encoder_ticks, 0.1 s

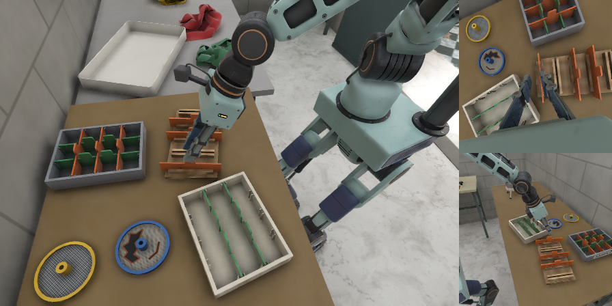R joints -56 25 -67 122 43 27 159, 533 -36 114, 42 -11 -90, -31 -95 -3, 24. Torso joints 305. Camera 627 326 569, -29 -54 -79, -90 44 3
1408,2338,1283,3435,2541,2357,3862,24,305

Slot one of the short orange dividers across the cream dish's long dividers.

1374,2404,1231,3424,2588,2382,3907,24,305
